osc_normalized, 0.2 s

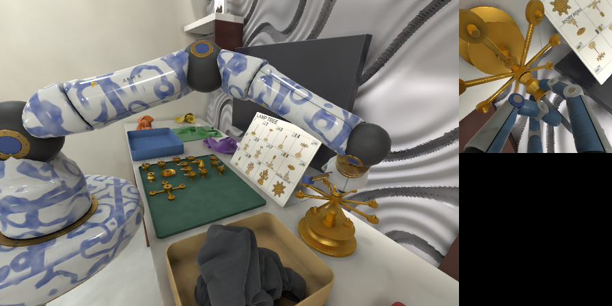R 716 -182 969, 60 41 -69, 57 39 73, 26, tips 0 28 102, 15 6 146, -17 7 147. Base. Camera 203 -461 1255, 46 80 -39, 88 -48 4

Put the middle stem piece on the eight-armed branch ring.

[-0.001, 0.001, -0.009, 0.000, 0.000, 0.000, 0.61, 0.000, 0.000, 0.000, 0.002, 0.035, 0.009, 0.022, 0.015, -0.004, 0.000, 0.000, 0.000]
